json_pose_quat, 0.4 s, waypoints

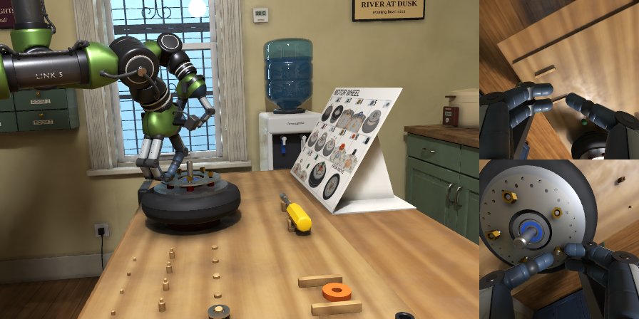R 399 -22 108, 0 0 -100, -52 -86 0, 14, tips 0 -16 129, 12 15 131, -12 14 130. L 445 361 169, 0 0 -100, 87 -49 0, 16, tips 0 17 129, 12 -16 131, -12 -15 131. Base. Camera 486 -800 284, 7 98 -18, 100 -8 -4
{"right": {"position": [0.399, -0.022, 0.108], "rotation": [0.001, 0.964, -0.268, -0.002], "gripper": 0.014, "thumb": [0.000, -0.016, 0.129], "index": [0.012, 0.015, 0.131], "middle": [-0.012, 0.014, 0.130]}, "left": {"position": [0.445, 0.361, 0.169], "rotation": [0.000, -0.862, -0.507, 0.001], "gripper": 0.016, "thumb": [0.000, 0.017, 0.129], "index": [0.012, -0.016, 0.131], "middle": [-0.012, -0.015, 0.131]}, "base": [0.000, 0.000, 0.000]}

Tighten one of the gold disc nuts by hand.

{"right": {"position": [0.399, -0.025, 0.108], "rotation": [-0.001, 0.996, 0.090, 0.000], "index": [0.012, 0.016, 0.131]}, "left": {"middle": [-0.012, -0.015, 0.130]}}
